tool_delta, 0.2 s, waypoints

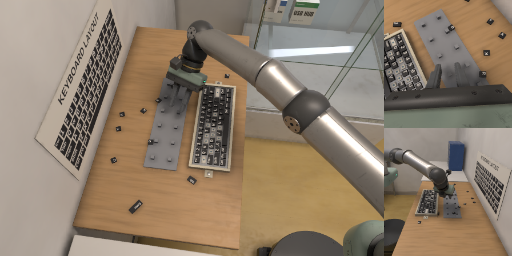R -51 745 504, -32 79 -52, -85 0 52, 27. Base. Camera 1652, -1 87 49, 100 1 0

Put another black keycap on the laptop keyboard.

R521526517488508514500 B500500500
